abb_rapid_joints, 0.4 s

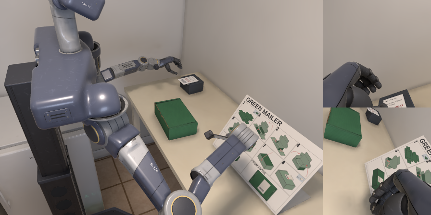R joints 62 67 -79 87 88 -68 -37, 518 -233 167, 0 0 -100, 57 82 0, 0, tips 14 42 123, 22 51 125, 4 49 125, -13 51 122, -28 86 109. L joints 75 48 -67 65 105 -19 -49, 636 486 170, 69 -14 -71, -72 -21 -66, 30, tips 15 -24 124, 21 -69 125, 4 -69 126, -12 -70 122, -28 -72 109. Torso joints 720. Base. Camera 25 -754 881, 31 75 -59, 93 -37 2
T_ROB_R: MoveAbsJ [61.6,67.3,-79.2,86.9,88.0,-67.8,-36.8], vmax, fine, tool0;
T_ROB_R: g_MoveTo 0.0;
T_ROB_R: Set_thumb [14.5,41.6,123.1];
T_ROB_R: Set_index [21.9,51.4,125.2];
T_ROB_R: Set_middle [3.7,49.4,125.1];
T_ROB_R: Set_ring [-12.6,51.1,122.0];
T_ROB_R: Set_little [-27.6,86.4,109.1];
T_ROB_L: MoveAbsJ [74.9,47.6,-67.2,65.3,105.0,-19.0,-49.2], vmax, fine, tool0;
T_ROB_L: g_MoveTo 30.3;
T_ROB_L: Set_thumb [15.0,-24.1,124.3];
T_ROB_L: Set_index [20.6,-69.2,124.8];
T_ROB_L: Set_middle [3.9,-69.5,125.5];
T_ROB_L: Set_ring [-12.3,-70.2,121.8];
T_ROB_L: Set_little [-27.6,-71.8,109.2];
Set_torso [719.8];
Set_base [0.0,0.0,0.0];

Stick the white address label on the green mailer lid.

T_ROB_R: Set_thumb [14.5,43.5,123.1];
T_ROB_R: Set_index [21.3,49.0,124.6];
T_ROB_R: Set_middle [3.5,49.3,124.7];
T_ROB_R: Set_little [-27.6,85.4,109.1];
T_ROB_L: MoveAbsJ [64.4,28.4,-37.5,59.6,122.3,-29.4,-105.9], vmax, fine, tool0;
T_ROB_L: Set_thumb [15.1,-24.4,123.9];
T_ROB_L: Set_middle [3.9,-69.6,125.6];
T_ROB_L: Set_little [-27.6,-72.0,109.6];
